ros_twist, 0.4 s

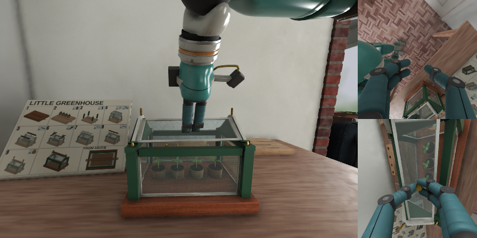R 450 -165 196, 56 -20 -80, -75 27 -60, 1, tips 0 -10 146, 12 7 146, -12 10 147. L 314 256 313, -1 0 -100, 97 25 -1, 28, tips 0 23 146, 12 -22 146, -12 -22 147. Base. Head -22 8. Camera 194 -35 246, 92 -37 -14, -37 -93 0

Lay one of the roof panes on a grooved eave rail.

right_twist: {linear: {x: 0.002, y: -0.001, z: -0.004}, angular: {x: 0.01, y: -0.01, z: 0.00}}
right_gripper: {position: 0.008}
right_thumb: {thumb_x: 0.000, thumb_y: -0.023, thumb_z: 0.005}
right_index: {index_x: 0.000, index_y: 0.023, index_z: 0.006}
right_middle: {middle_x: 0.000, middle_y: 0.020, middle_z: 0.005}
left_twist: {linear: {x: 0.000, y: 0.000, z: 0.000}, angular: {x: 0.00, y: 0.00, z: 0.00}}
left_gripper: {position: 0.028}
left_thumb: {thumb_x: 0.000, thumb_y: 0.000, thumb_z: 0.000}
left_index: {index_x: 0.000, index_y: 0.000, index_z: 0.000}
left_middle: {middle_x: 0.000, middle_y: 0.000, middle_z: 0.000}
cmd_vel: {linear: {x: 0.000, y: 0.000}, angular: {z: 0.000}}
head: {pan: 0.00, tilt: 0.00}
